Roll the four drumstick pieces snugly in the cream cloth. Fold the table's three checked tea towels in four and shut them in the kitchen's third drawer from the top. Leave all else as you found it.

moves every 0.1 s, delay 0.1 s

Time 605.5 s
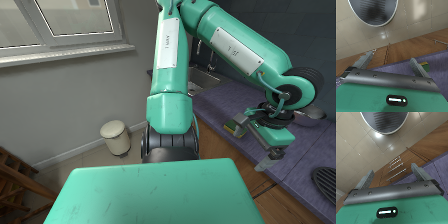C541 R589589236499600500495500600110e600547143 L559587301499600499495501600110e506500368 E586540

B500500449
B500500446
B500500442
B500500439
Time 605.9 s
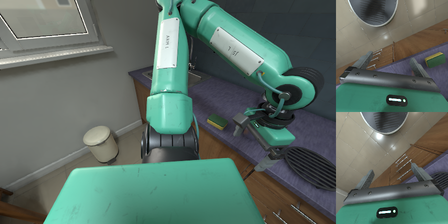C541 R589589236499600500495500600110e599547142 L559587301499600499495501600110e507500368 E586540

B500500436
B500500433
B500500430
B500500428
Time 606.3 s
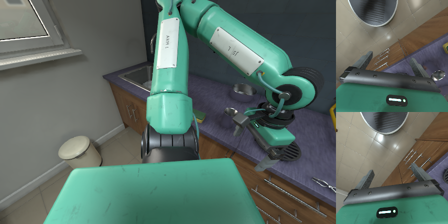C541 R589589236499600500495500600110e599547141 L559587301499600499495501600110e507500368 E586540

B500500426
B500500423
B500500420
B500500418
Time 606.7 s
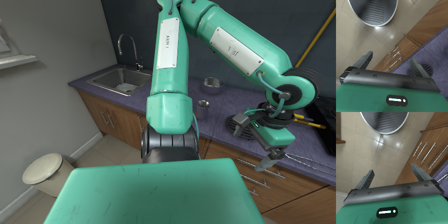C541 R589589236499600500495500600110e598547141 L559587301499600499495501600110e508500368 E586540

B500500417
B500500416
B500500414
B500500413
